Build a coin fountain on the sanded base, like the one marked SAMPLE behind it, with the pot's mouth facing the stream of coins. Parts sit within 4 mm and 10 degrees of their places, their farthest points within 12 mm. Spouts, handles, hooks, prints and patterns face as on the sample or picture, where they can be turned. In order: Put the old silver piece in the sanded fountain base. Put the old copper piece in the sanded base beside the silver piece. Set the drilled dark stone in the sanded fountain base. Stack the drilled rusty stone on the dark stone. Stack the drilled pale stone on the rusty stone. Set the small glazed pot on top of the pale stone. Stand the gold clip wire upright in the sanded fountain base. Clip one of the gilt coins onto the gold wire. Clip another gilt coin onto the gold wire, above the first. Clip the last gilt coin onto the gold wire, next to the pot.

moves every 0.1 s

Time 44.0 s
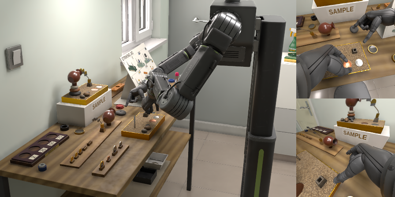C519 R483665684493575434401501512056t513491604i513584605m505536563r492534556l483533550e570600738 L505660653540580544591462486010t513477604i513445605m506463562r492466555l482467550e524616555

R491504509500523500500 L472483437507494513500e512476436
R491505512501524500500 L472483437508493513500e515472438
R491506513501525500500 L472483437507493514500e518470441
R491506513502525500500 L472483437507493514500
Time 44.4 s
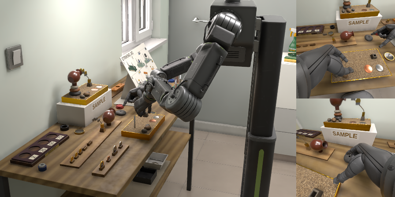C519 R479667687477575438407501536056t513491603i513584606m505536563r492534556l483533550e579611729 L494654633524581553597477491010t513477604i513445605m506463562r492466555l482467550e528607535

R491506512502524500500 L473483438507493514500
R492506512502524500500 L473484439507494513500
R492506512501524500500 L476486445507494512500
R492506512501524500500e505524454 L479488453506495511500
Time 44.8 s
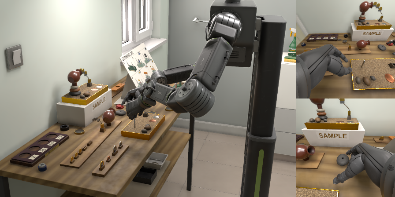C519 R476668691462576447419501559056t513491603i513584606m505536563r492534556l483533550e584621716 L484649614508579561600492497010t513477604i513445605m506463562r492466555l482467550e535596519

R491506511501524499500e501520454 L485491465504496508500
R491506510501523499500 L490493476503497506500
R492507507501520500500 L494496487
R492509505501516500500
